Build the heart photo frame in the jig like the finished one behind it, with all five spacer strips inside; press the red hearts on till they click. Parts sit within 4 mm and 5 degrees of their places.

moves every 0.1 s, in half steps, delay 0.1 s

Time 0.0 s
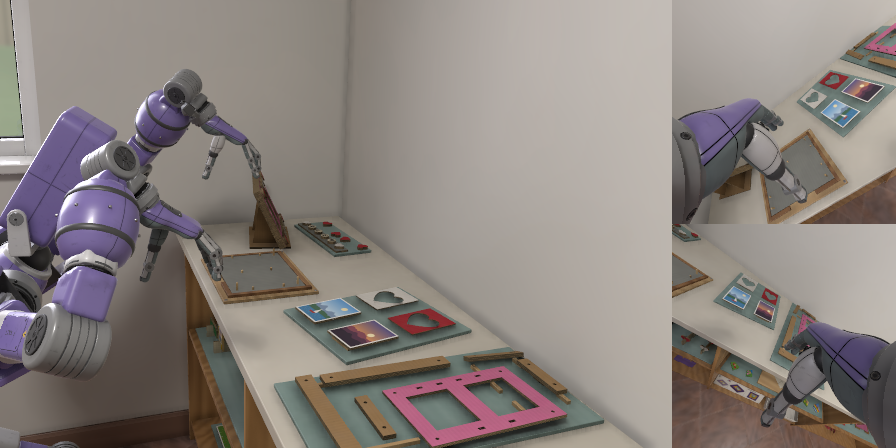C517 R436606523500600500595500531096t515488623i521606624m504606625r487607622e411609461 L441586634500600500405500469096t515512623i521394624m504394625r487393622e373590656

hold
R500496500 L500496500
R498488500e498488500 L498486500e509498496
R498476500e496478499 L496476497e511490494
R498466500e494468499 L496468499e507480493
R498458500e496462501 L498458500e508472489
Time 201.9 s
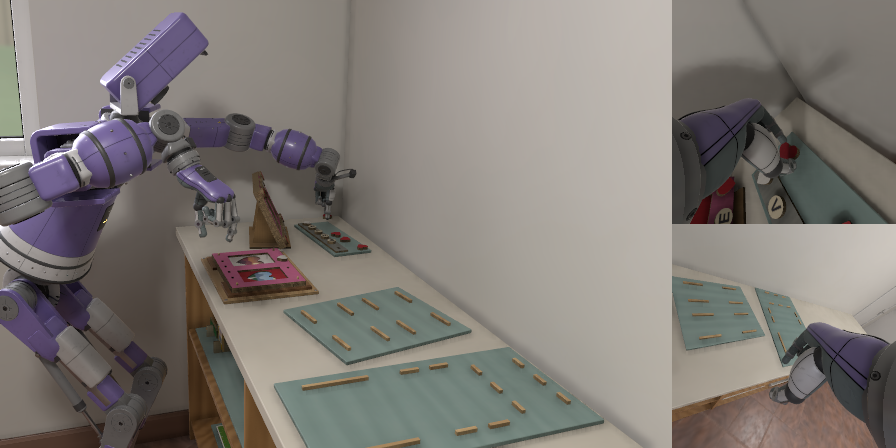C517 R443602568500600500593500464027t515518625i515576626m506543574r490540566e362576534 L496650786501600500512500401017t515475624i515432626m506456573r490459564e426582759

L492476407499508502500
L492490395500510500500
L490498394500510500500e511488488
L489502396499510502500e518490480
L490502394499510502500e520496477
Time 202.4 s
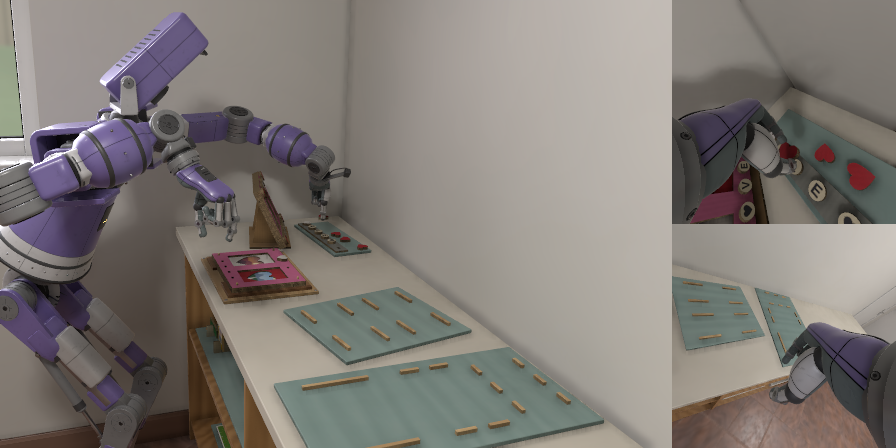C517 R443601568500600500593500464027t515518625i515576626m506543574r490540566e362576534 L493645760501600501504501400017t515475624i515432626m506456573r490459564e425576760

L490500394500512500500e522496473
L489498396500512500500e525496468
L489500396499512502500e528498461
L491502397499510502500e528502458
L491500397498512499500e531502453
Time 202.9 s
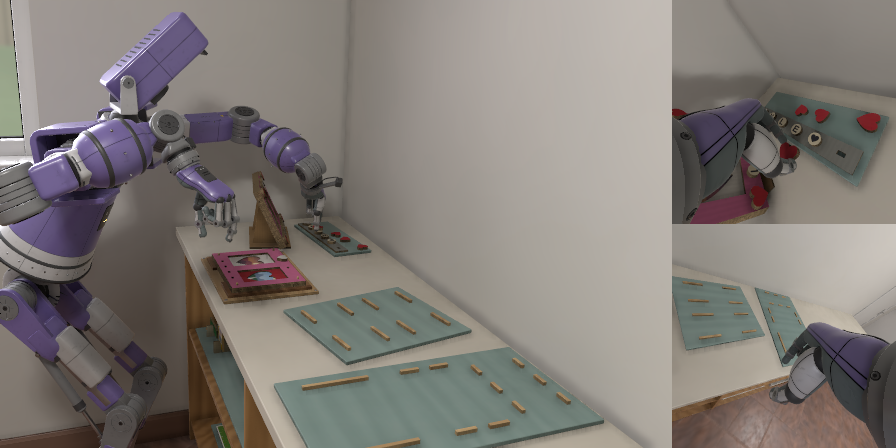C517 R443602568500600500593500464027t515518625i515576626m506543574r490540566e362576534 L489645731500600501493501400017t515475624i515432626m506456573r490459564e431575752

L489502396500512500500e527502451
L489500396500512500500e529502443
L490500394499512502500e528502438
L489502396499512502500e527508435
L489500396500512500500e524508431
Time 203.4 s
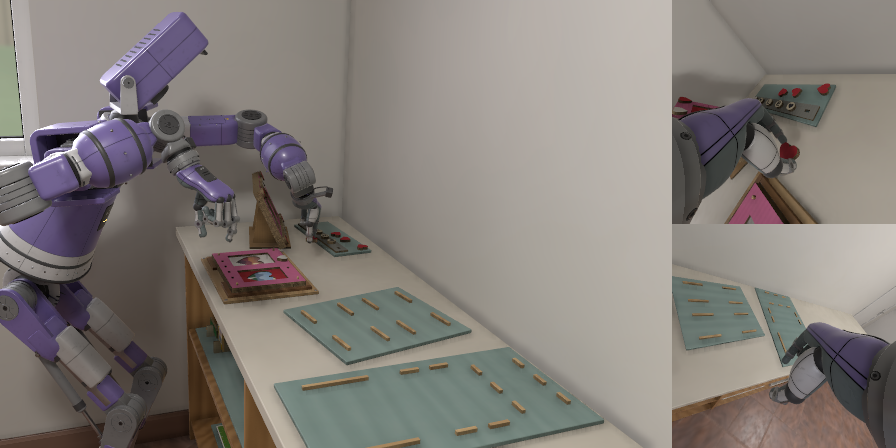C517 R443601568500600500593500464027t515518625i515576626m506543574r490540566e362576534 L486645702500600501482501402017t515475624i515432626m506456573r490459564e439576737

L489500396498510499500e521502425
L490498394498510499500
L490500394500512500500
L490502398500510500500
L491500404500510500500
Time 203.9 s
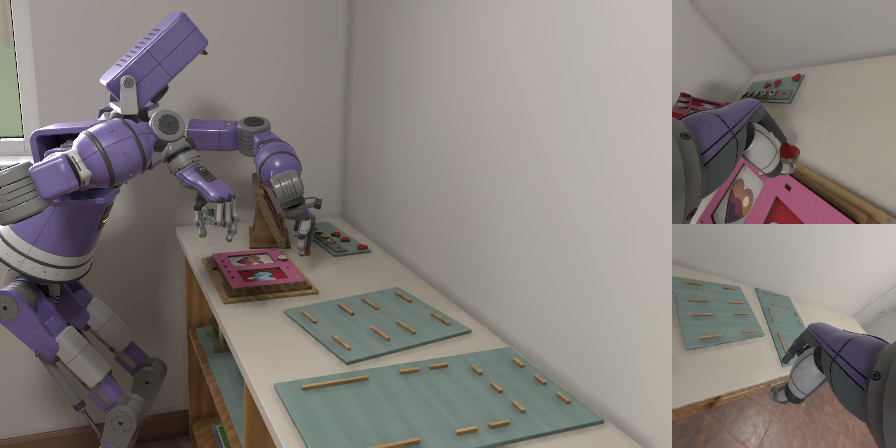C517 R443602568500600500593500464027t515518625i515576626m506543574r490540566e362576534 L483645674501600501471501404017t515475624i515432626m506456573r490459564e444577716

L491500413500508500500
L491504424498506499500e496502432
L494510440498506499500e495514447
L496518461e495532468
L498526483500504500500e496538486
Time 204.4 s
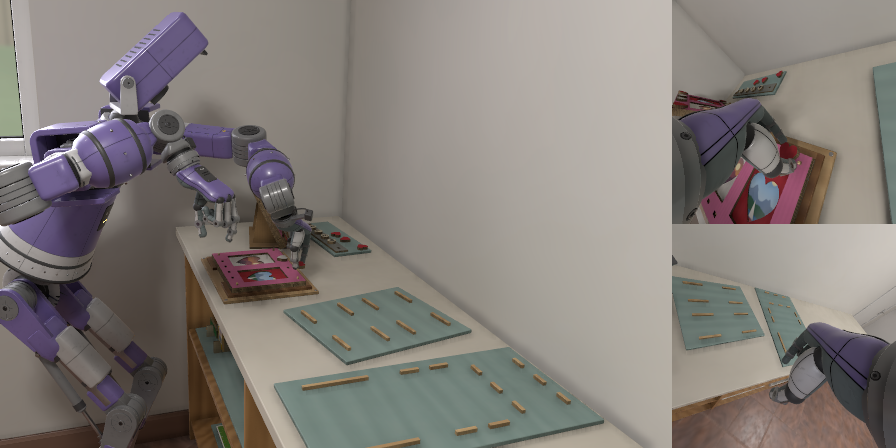C517 R443602568500600500593500464027t515518625i515576626m506543574r490540566e362576534 L481647653501600500465500406017t515475624i515432626m506456573r490459564e443581696

L500520496e497530501
L500510500e499520502
L500502500
hold
hold
hold
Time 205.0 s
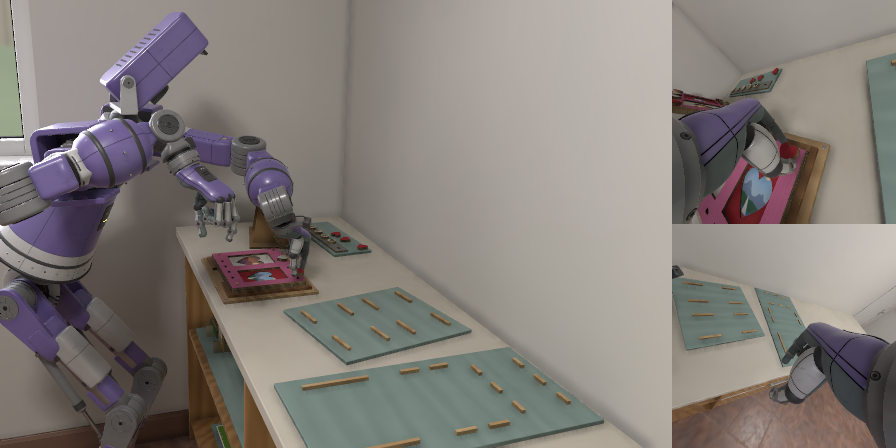C517 R443602568500600500593500464027t515518625i515576626m506543574r490540566e362576534 L480650652501600500464501407017t515475624i515432626m506456573r490459564e443587695

hold
L502504501500494500500
L504506502499488502500
L502506501
L500506500500496500500
L500506500
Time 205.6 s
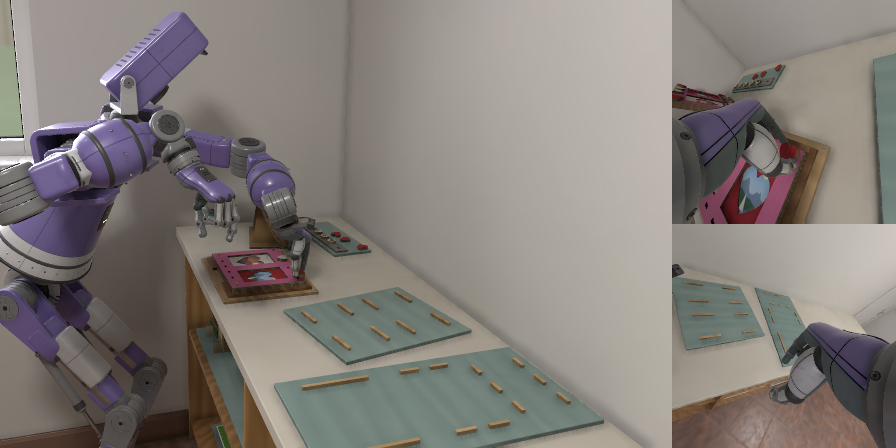C517 R443602568500600500593500464027t515518625i515576626m506543574r490540566e362576534 L481651652500600500469500405017t515475624i515432626m506456573r490459564e442588694

L500506500
L500506500
L500506500
hold
hold
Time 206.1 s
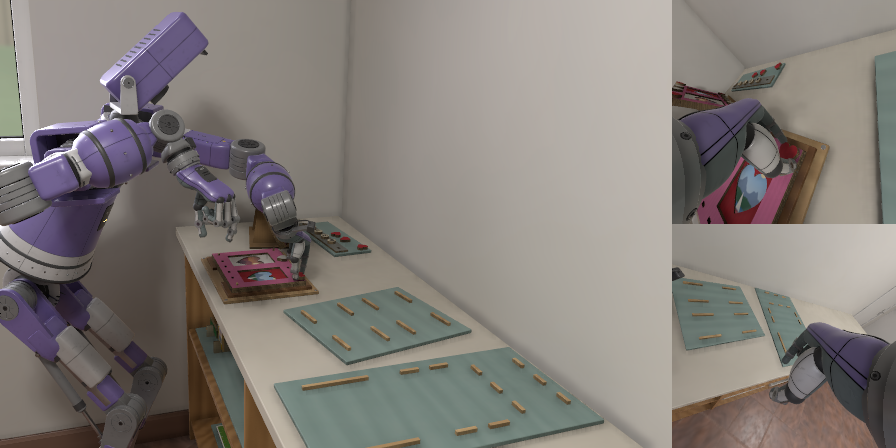C517 R443602568500600500593500464027t515518625i515576626m506543574r490540566e362576534 L481653652500600500470500405017t515475624i515432626m506456573r490459564e442589693

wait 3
L500502500t500499500i500501500
Lt501500500i500501500
Lt500501500i500499500
Lt500502500i500498500
Lt500503500i500497500
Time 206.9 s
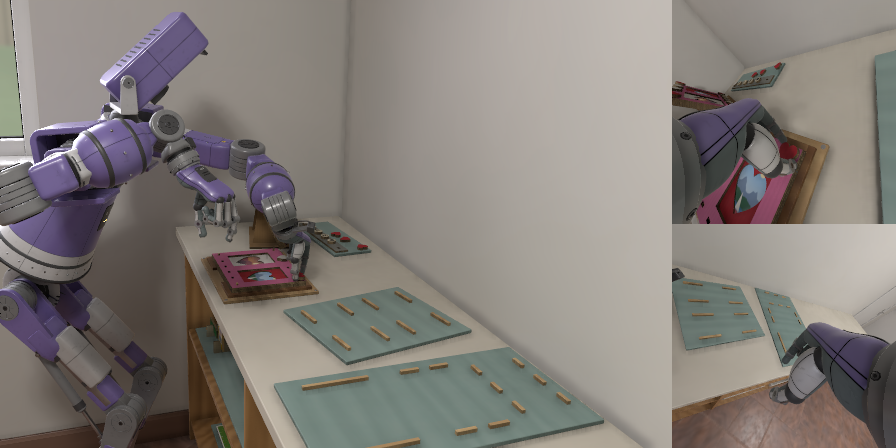C517 R443602568500600500593500464027t515518625i515576626m506543574r490540566e362576534 L481653652500600500470500405018t515476624i515431626m506456573r490459564e442590693

Lt500503500i500496500
Lt500504500i500495500m500500501r500500501
hold
Lr500500501
L502498501500502500500
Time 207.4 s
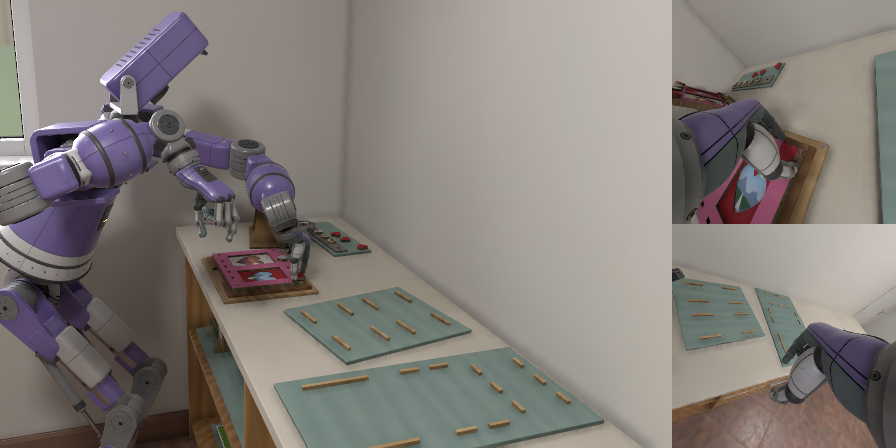C517 R443602568500600500593500464027t515518625i515576626m506543574r490540566e362576534 L481653652500600500470500405026t515481624i515425626m506456574r490459565e442590693

L502482501500508500500
L503464504500514500500r500500501
L513460523500520500500
L524470548500526500500
L533484564500532500500
